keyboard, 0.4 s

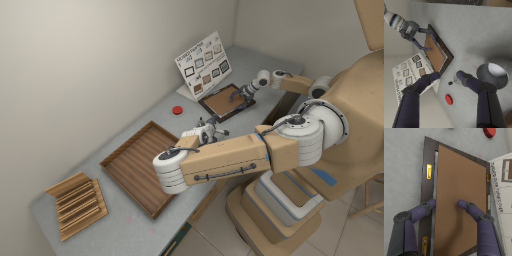R 197 830 830, -54 83 11, -49 -42 77, 41, tips 0 -31 144, 0 27 147. L 62 728 591, 27 64 72, -17 77 -62, 33, tips 0 25 146, 0 -24 146. Base. Camera 872, -6 78 62, 100 7 0

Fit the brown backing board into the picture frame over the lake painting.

R> d7 r1 s10 k1 l1 x2 thumb 0 3 1 L> d32 f40 w73 k12 q12 j1
